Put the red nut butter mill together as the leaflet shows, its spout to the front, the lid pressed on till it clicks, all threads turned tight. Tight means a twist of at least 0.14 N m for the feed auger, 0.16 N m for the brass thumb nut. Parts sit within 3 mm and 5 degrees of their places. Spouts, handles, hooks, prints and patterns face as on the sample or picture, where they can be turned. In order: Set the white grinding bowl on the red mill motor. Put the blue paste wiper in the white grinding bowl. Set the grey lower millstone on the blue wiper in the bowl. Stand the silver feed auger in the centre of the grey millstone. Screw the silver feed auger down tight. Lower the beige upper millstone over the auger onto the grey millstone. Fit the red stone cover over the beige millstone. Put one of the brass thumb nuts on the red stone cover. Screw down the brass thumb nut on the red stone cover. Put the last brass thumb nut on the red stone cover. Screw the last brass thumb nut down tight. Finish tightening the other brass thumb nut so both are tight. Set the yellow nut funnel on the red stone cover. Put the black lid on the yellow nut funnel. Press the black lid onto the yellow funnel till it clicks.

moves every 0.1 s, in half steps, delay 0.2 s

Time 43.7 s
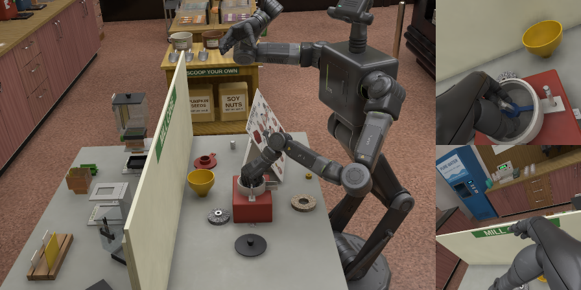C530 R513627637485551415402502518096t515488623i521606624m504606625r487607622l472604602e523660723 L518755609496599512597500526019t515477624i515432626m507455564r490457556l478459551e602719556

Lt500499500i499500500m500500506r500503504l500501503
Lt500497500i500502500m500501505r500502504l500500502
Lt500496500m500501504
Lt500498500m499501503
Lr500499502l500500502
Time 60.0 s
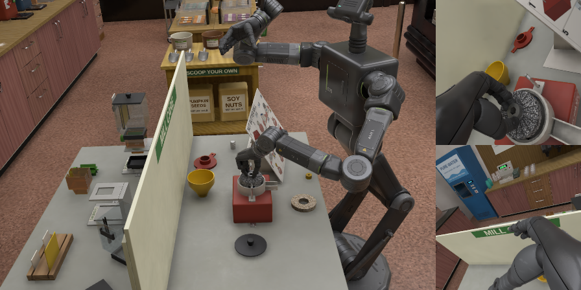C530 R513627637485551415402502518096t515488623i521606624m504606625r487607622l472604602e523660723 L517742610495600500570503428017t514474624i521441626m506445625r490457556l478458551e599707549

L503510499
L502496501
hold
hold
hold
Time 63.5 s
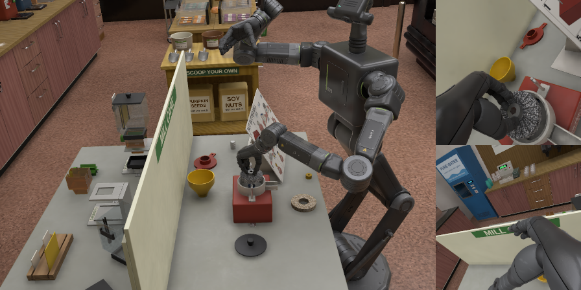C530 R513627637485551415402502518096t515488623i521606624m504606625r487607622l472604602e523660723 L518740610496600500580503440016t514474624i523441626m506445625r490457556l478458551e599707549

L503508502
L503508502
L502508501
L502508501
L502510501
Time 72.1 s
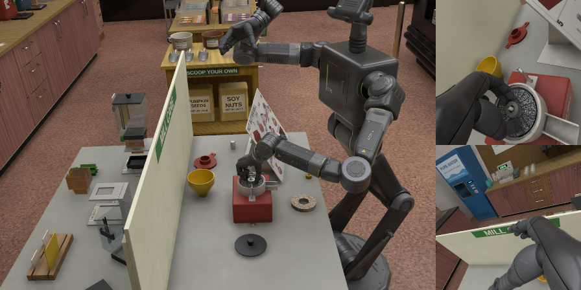C530 R513627637485551415402502518096t515488623i521606624m504606625r487607622l472604602e523660723 L518748609500600500570499429034t515478624i524429625m506429625r490460566l479461560e599709550

Lt500496500i500505500m500505500
Lt500496500i500505500m500505500
Lt500496499i500502499m500502499
Lt501486496i499506498m500505497r500500498l500500498
Lt502477492i498510496m500510495r500500497
Lt502475491i498512496m500511495l501500497
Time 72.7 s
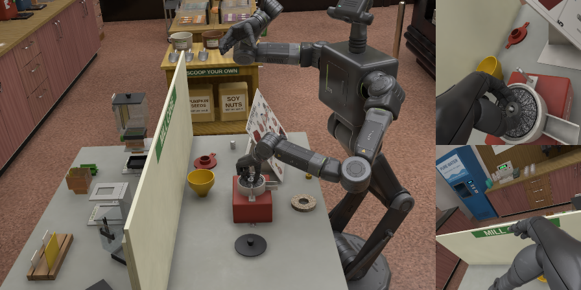C530 R513627637485551415402502518096t515488623i521606624m504606625r487607622l472604602e523660723 L518748610500600500570499429021t515472625i524436625m506436625r490460566l479461560e599709550

L502496501t502475491i498513496m500512496r500500497l501499497
L502494501t502476491r500500497
L502492501r500500497l500500498
L502488501m499511495r500500497l500500498
hold
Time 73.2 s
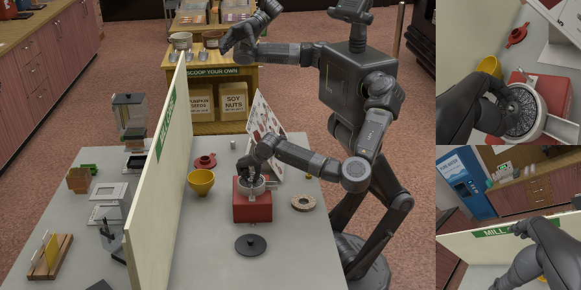C530 R513627637485551415402502518096t515488623i521606624m504606625r487607622l472604602e523660723 L518748609500600500570499429019t516470624i524436625m507437625r490460562l479460555e599709550

Lr500499497l500499498
hold
hold
L501496503r500499498l500499498
L501496503500498500500
L502496501500492500500
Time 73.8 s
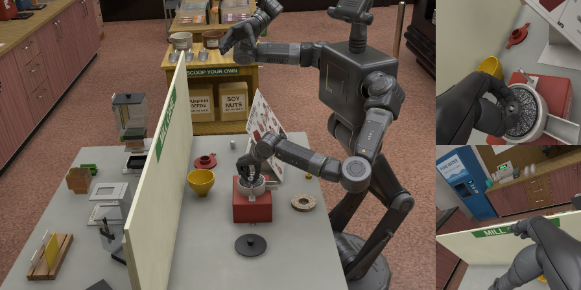C530 R513627637485551415402502518096t515488623i521606624m504606625r487607622l472604602e523660723 L518747609500600500570499429018t516470624i524436625m506437625r490459558l479459552e599709550

L502496501500482500500i498513496r499498499
L501498503500470500500
L501498503500462500500
L501498503500464500500
L501498503500474500500
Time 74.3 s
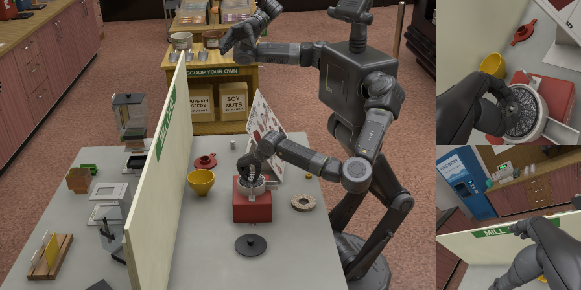C530 R513627637485551415402502518096t515488623i521606624m504606625r487607622l472604602e523660723 L518747609501600500580499440018t515470624i524436625m506438625r490457556l478459551e600710550

L501498503500486500500
hold
L502496501
hold
hold
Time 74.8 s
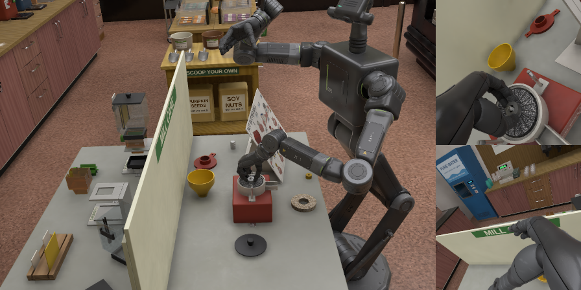C530 R513627637485551415402502518096t515488623i521606624m504606625r487607622l472604602e523660722 L518748609501600500589499454018t515470624i524436625m506438625r490457556l478459551e600712551

L502496501501494503500
L502496501499490504500
L502498501501492503500
hold
L502496501
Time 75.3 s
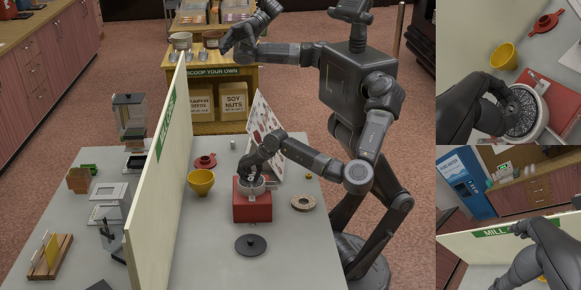C530 R513627637485551415402502518096t515488623i521606624m504606625r487607622l472604602e523660723 L518748609499600500591501458018t515470624i524436625m506437625r490457556l478459551e601713551

hold
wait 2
L502496501501498503500
L502498501501496503500t504476492i497514496
L502502501
L502504501
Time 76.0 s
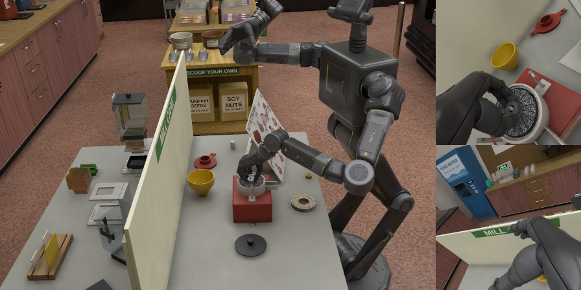C530 R513627637485551415402502518096t515488623i521606624m504606625r487607622l472604602e523660723 L518748609498600501591502459018t514470624i524436625m506437625r490457556l478459551e602713551

L502504501
L502502501
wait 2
L502502501500504500500
hold
L502502501500504500500
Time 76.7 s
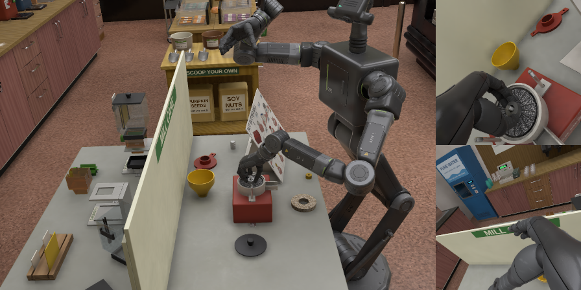C530 R513627637485551415402502518096t515488623i521606624m504606625r487607622l472604602e523660723 L518748609498600501592502460018t515470624i523436626m506438625r490457556l478459551e602713551

hold
hold
L502498501
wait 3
Lt504479493i499512496m500508497
Lt501491498i499505499m500503499
Lt500501500i500499500m500499500
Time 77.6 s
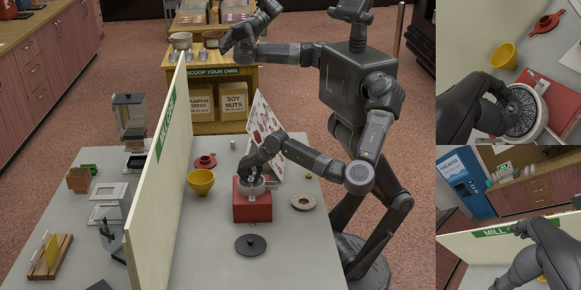C530 R513627637485551415402502518096t515488623i521606624m504606625r487607622l472604602e523660723 L518748609498600501591502458018t515470624i524436626m506437625r490457556l478459551e602713551

Lt500501500
Lt500502500i500498500m500498500
Lt500502500i500498500m500498500
Lt500504500i499495500m500496500
Lt500508500i500494500m500493500r500501502l501502503
Lt500508500r500502506l501502505
Lt500507500r500502504l500501504
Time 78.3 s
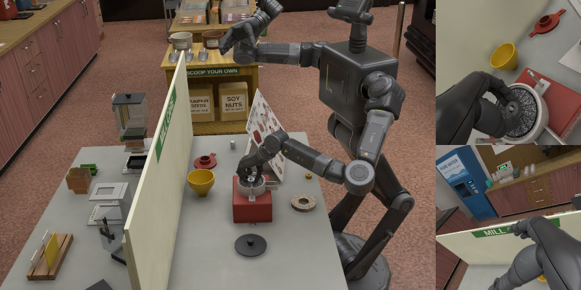C530 R513627637485551415402502518096t515488623i521606624m504606625r487607622l472604602e523660723 L518748609498600501591502458027t515474624i523431626m506433625r490457556l478459551e602713551

Li500500499r500501506l500500502
L502496501t501502500m501500500r500501505l500500502
L502492501
L502476501t501500500
L502456501t500498500r500500501l501500502
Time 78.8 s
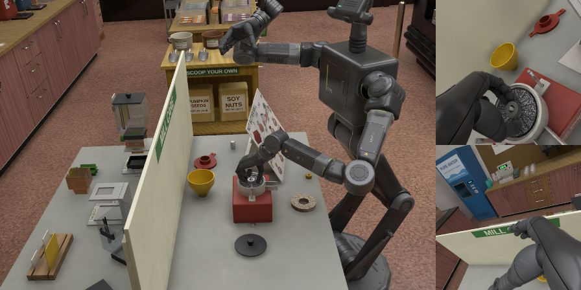C530 R513627637485551415402502518096t515488623i521606624m504606625r487607622l472604602e523660723 L518748609498600501591502458038t515481624i523429625m506428625r490460564l478460556e602713551

L502436501t500497500
L502430501
L502440501l500500501
L502458501l500500501
L503476502
